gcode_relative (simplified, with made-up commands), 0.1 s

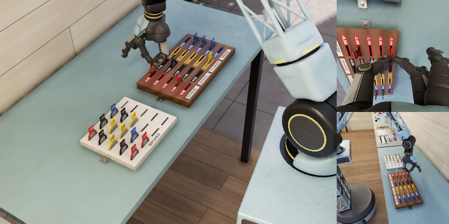R 654 -342 93, 11 -2 -99, 98 -14 11, 0, tips 0 -12 175, 30 95 176, 0 9 178, -30 94 176. Camera 69 738 996, 32 -65 -69, -91 -41 -4

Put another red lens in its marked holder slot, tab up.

G91 G1 X-0.2 Y-0.5 Z-1.6
